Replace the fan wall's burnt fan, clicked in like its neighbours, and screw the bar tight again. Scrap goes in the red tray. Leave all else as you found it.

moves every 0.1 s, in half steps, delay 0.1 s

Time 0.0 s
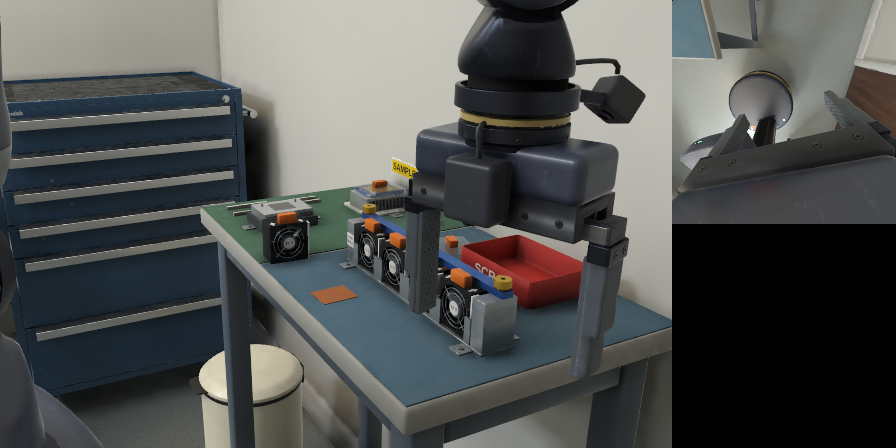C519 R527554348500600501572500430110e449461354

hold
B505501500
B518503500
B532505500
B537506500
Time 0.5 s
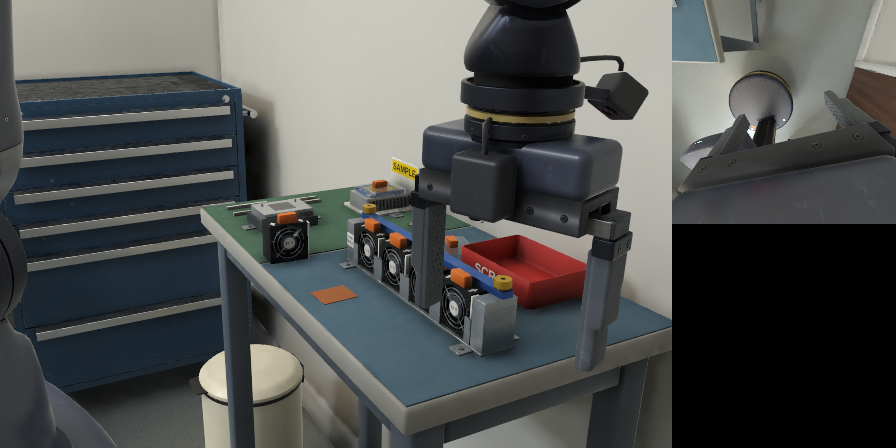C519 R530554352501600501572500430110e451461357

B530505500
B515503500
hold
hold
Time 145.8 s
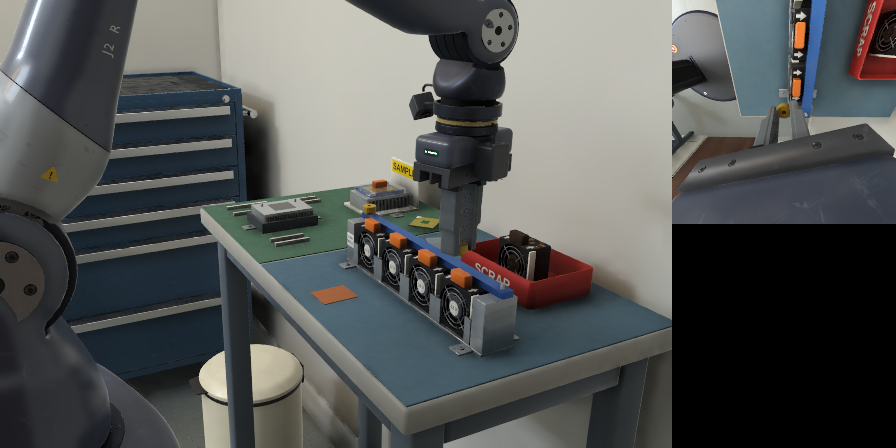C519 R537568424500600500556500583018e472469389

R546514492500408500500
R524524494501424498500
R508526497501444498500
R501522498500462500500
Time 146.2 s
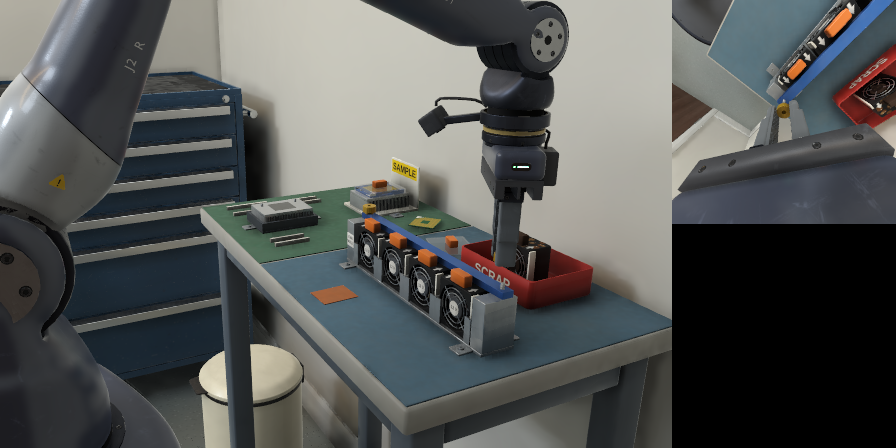C519 R545571422500600500501500600018e478472390

R500510500500480500500
R500502500
hold
hold
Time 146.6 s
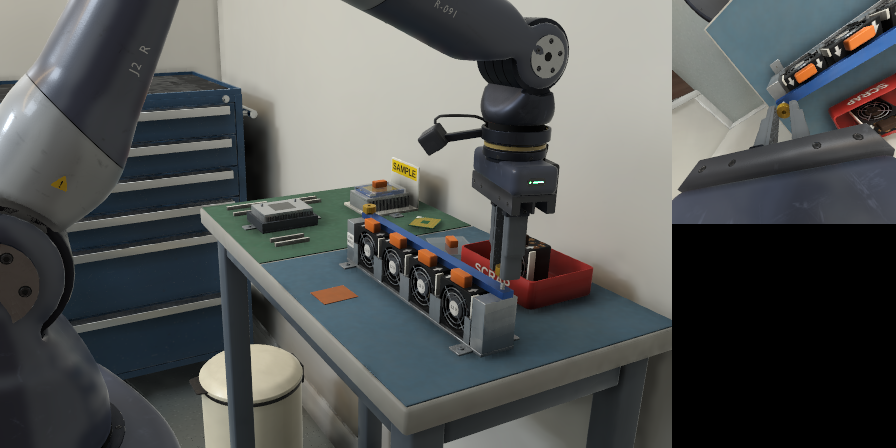C519 R546574422500600500483500598018e479473390

R498504499
R498510499
R498512499
R499512497
hold
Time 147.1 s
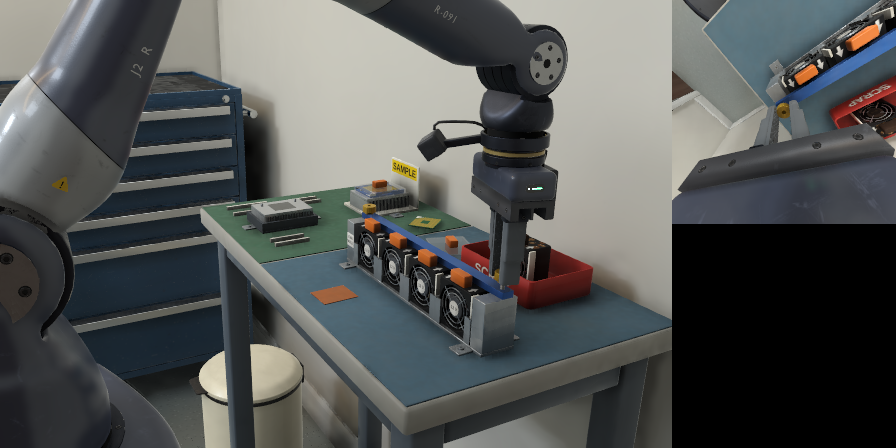C519 R545576422500600500483500599018e480473391

hold
R500500500
hold
R500500500500502500500
R500500500500516500500
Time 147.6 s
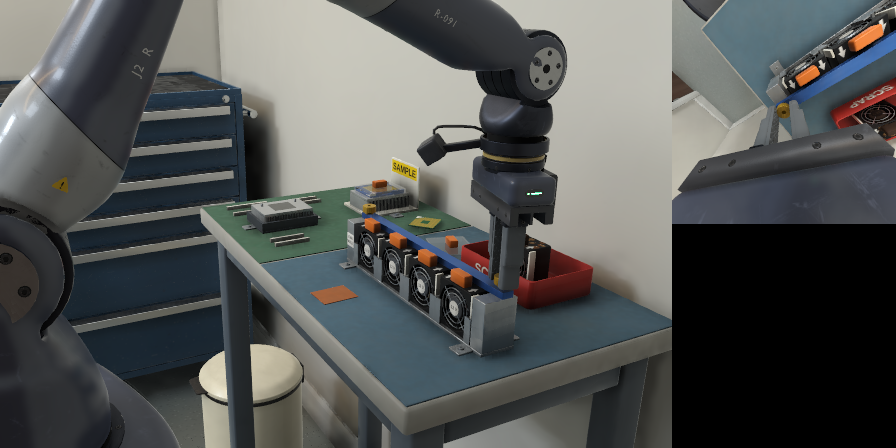C519 R545577422500600500483500599018e480473391

R500500500500536500500
R500500500500568500500
R500500500501598498500
R500500500501610498500
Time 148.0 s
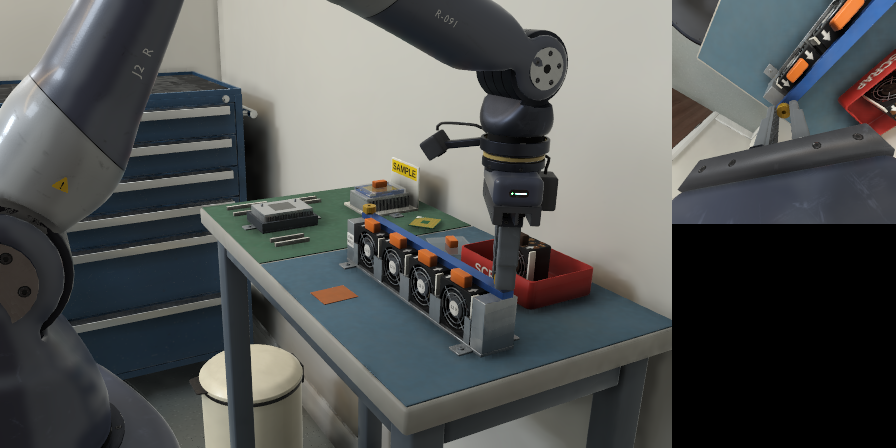C519 R545577422500600500520500598018e480473391

R500500500501610498500
R500500500501612498500
R500500500501612498500
R500500500500612500500
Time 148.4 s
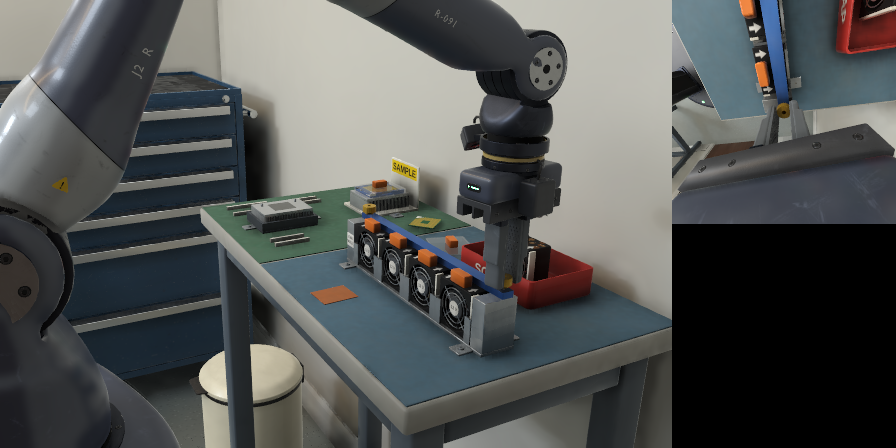C519 R545577422500600500586500551018e480473391

R500500500500612500500
R500500500501610498500
R500500500501612498500
R500500500501612498500
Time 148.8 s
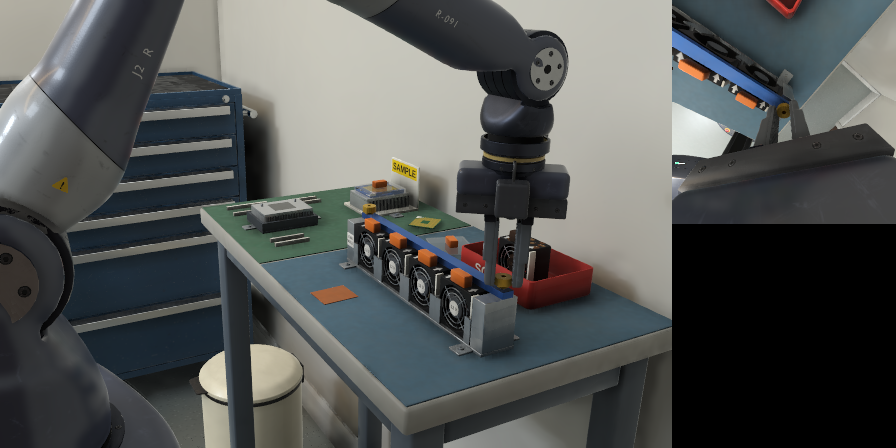C519 R545577422500600500596500471018e480473391

R500500500499612497500
R500500500499612497500
R500500500501610498500
R500500500501610498500
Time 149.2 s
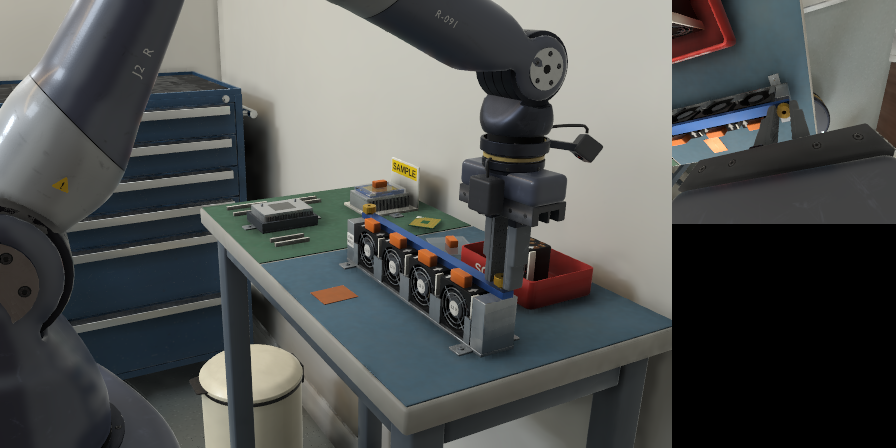C519 R545577422500600500542500409018e480473391

R500500500501612498500
R500500500501612498500
R500500500500610500500
R500500500500612500500
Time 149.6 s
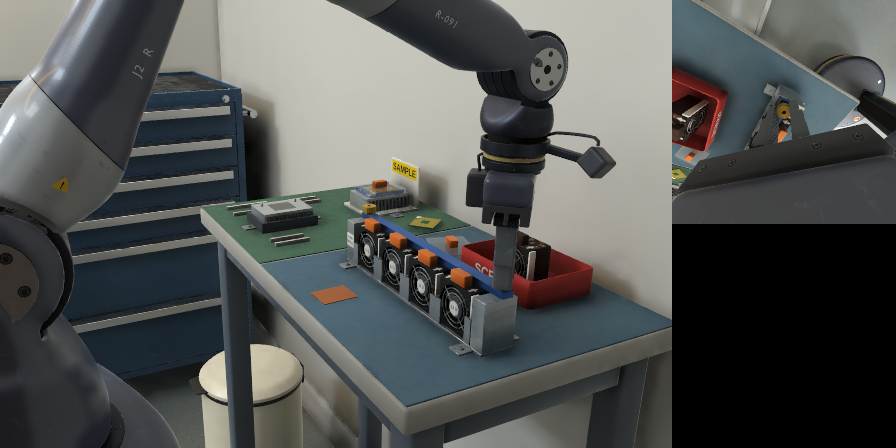C519 R545577422499600500451500413018e480474391

R500500500501610498500
R500500500499612497500
R500500500499612497500
R500498500501612498500
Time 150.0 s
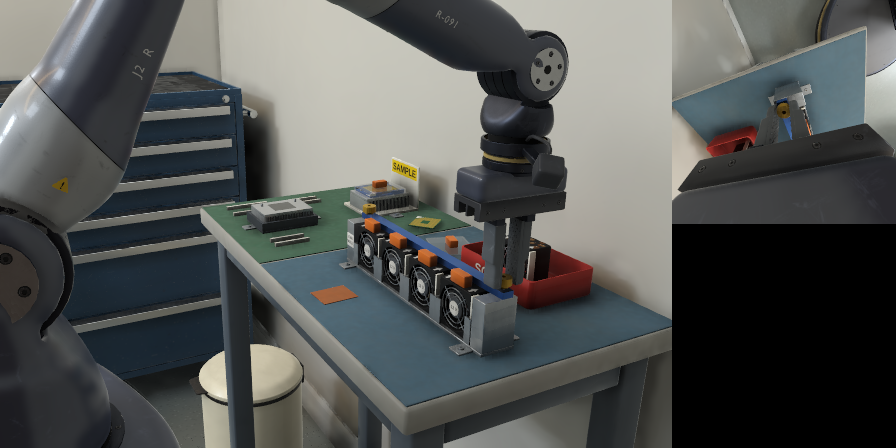C519 R545577422500600500406500467018e480473391

R500498500501612498500
R500498500501612498500
R500498500501606498500
R500498500501580498500
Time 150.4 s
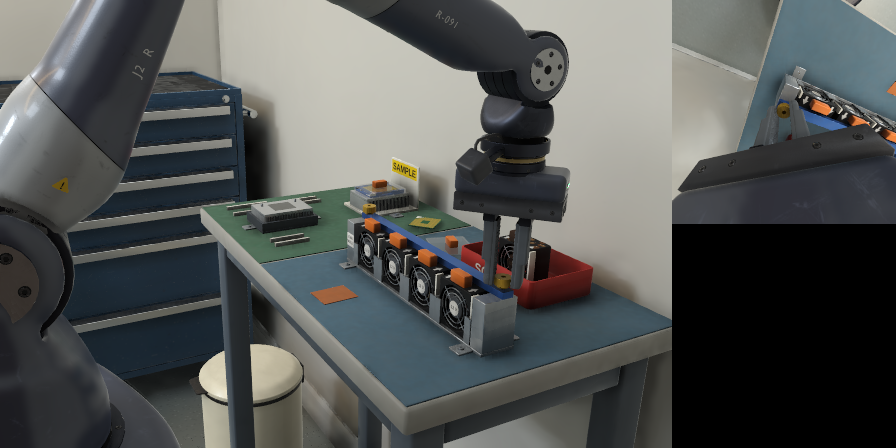C519 R545577422500600500412500548018e480473391

R500498500501552498500
R500498500501526498500
hold
hold
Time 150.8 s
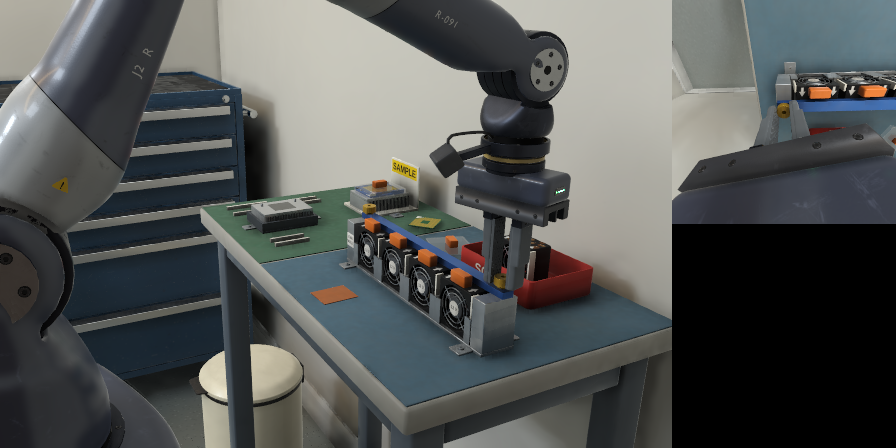C519 R545577422500600500433500574018e480473391

R500498500500484500510
R500498500500462500509
R500500500500430500500
R499500497500404500500
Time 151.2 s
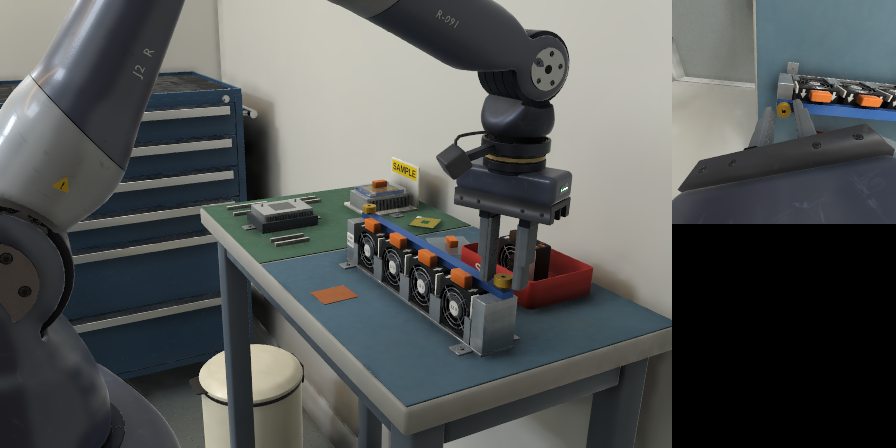C519 R546577422500600500420500560028e480473391

R499500497500390500500
R498498499500390500500
R498498499500388500500
R499498497500388500500
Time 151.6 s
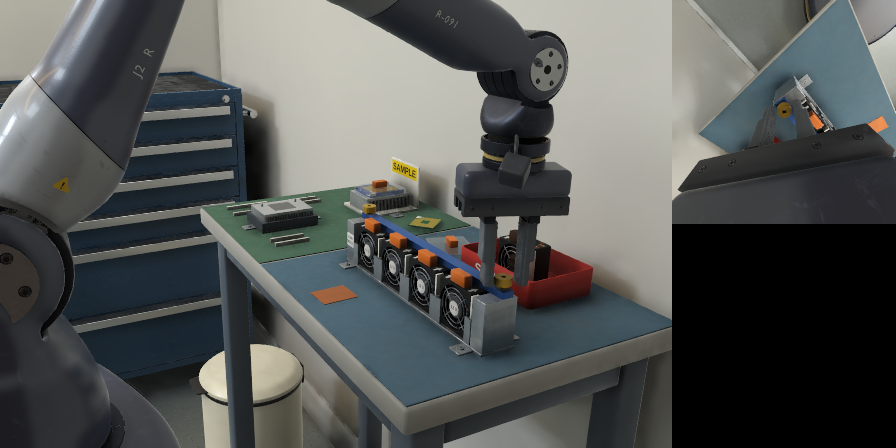C519 R546577422500600500401500484027e480473391

R501500498499388502500
R500500500499388502500
R498500499500390500500
R498498499502388501500
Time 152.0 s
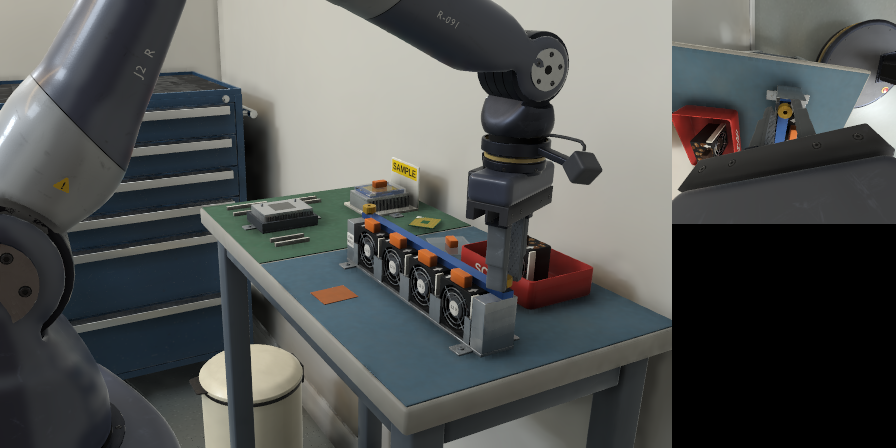C519 R546577422500600500446500416027e480474391

R499498497499388502500
R499500497499388502500
R498498499500390500500
R500498500500390500500
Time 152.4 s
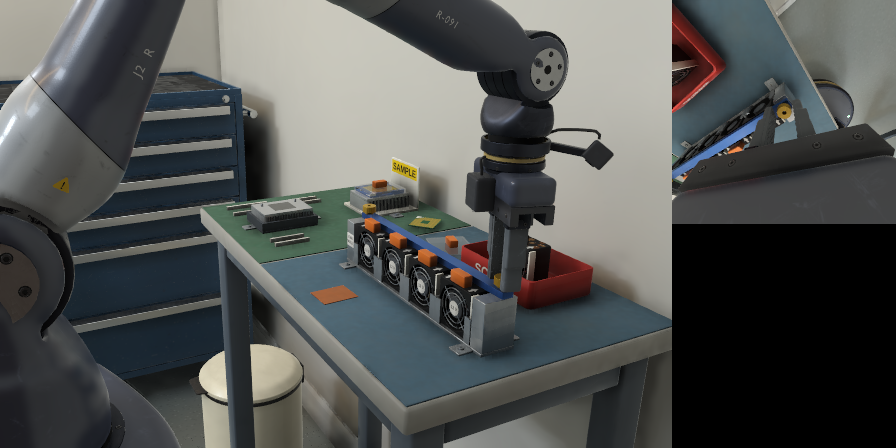C519 R546577422500600500536500407027e480473391

R500498500500388500500
R498500499499388502500
R499500497499390502500
R501500498500390500500
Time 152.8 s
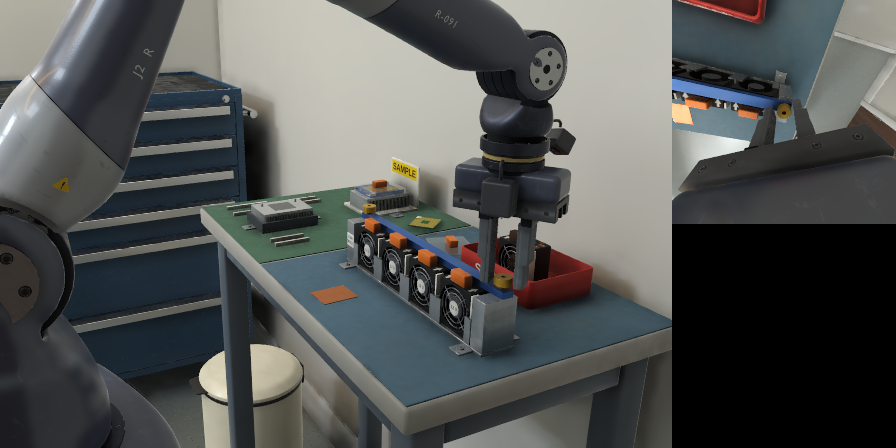C519 R546577422500600499593500464027e480474391

R501498498502390501500
R498498499499388502500
R498498499500388500500
R498498499500388500500
